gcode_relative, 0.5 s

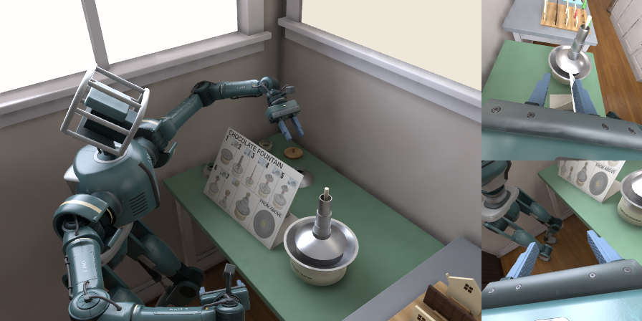R 453 -268 245, -35 75 -56, 90 43 1, 85. L 549 325 359, 56 -62 -55, -74 -67 0, 39. Base. Camera 704 -929 1167, -22 78 -59, 97 25 -3

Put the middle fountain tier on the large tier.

T2 G91 G1 X13.8 Y30.8 Z-30.6 A-0.2 B0.5 C0.0 S39.4
M100 (base) -0.2 0.2 0.0
